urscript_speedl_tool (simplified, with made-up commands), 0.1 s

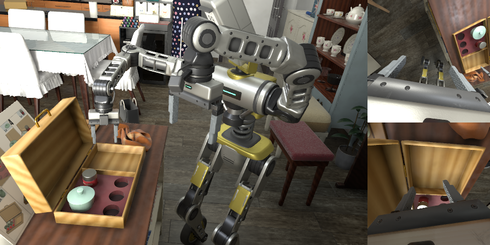R -274 603 915, 1 99 -17, 97 3 24, 70. L 39 315 548, 0 100 0, -73 0 68, 110. Base. Camera 726, 3 48 87, 100 -6 0

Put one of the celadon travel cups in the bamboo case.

right: speedl(in_tool([0.288, -0.094, -0.044, 0.33, -0.28, 1.20]), a=5)
right: rq_move(93)
left: speedl(in_tool([0.000, 0.000, 0.000, 0.00, 0.00, 0.00]), a=5)
left: rq_move(0)
set_base([0.000, 0.000, 0.00])
